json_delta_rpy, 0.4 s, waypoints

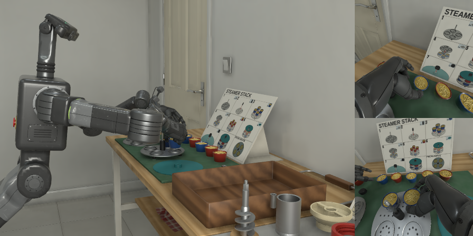R 536 -52 79, 17 67 -72, 97 -25 0, 33, tips 15 14 124, 15 80 125, 6 45 63, -10 42 56, -22 42 51. L 648 165 92, 43 -54 -72, -79 -62 0, 44, tips 15 -7 124, 15 -87 126, 6 -44 74, -10 -40 66, -21 -39 59. Base. Camera -44 -1500 443, 37 91 -17, 93 -38 0

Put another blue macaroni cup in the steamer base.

{"right": {"position": {"x": 0.4, "y": 1.2, "z": -5.3}, "grip": 0.18, "thumb": {"thumb_x": 2.0, "thumb_y": 14.0, "thumb_z": -2.0}, "index": {"index_x": 0.7, "index_y": -13.1, "index_z": -1.7}, "middle": {"middle_x": 0.0, "middle_y": 0.1, "middle_z": 0.0}, "ring": {"ring_x": 0.0, "ring_y": 1.0, "ring_z": -1.0}, "little": {"little_x": 0.5, "little_y": -0.4, "little_z": 0.2}}, "left": {"position": {"x": 3.2, "y": -4.8, "z": -9.5}, "grip": 0.45, "thumb": {"thumb_x": 0.0, "thumb_y": -0.5, "thumb_z": 0.0}, "index": {"index_x": 0.0, "index_y": -0.2, "index_z": 0.0}, "middle": {"middle_x": 0.0, "middle_y": 0.0, "middle_z": -0.7}, "little": {"little_x": 0.0, "little_y": -0.1, "little_z": -0.3}}, "base": {"forward": -0.1, "left": 0.1, "turn_left": 0.0}}
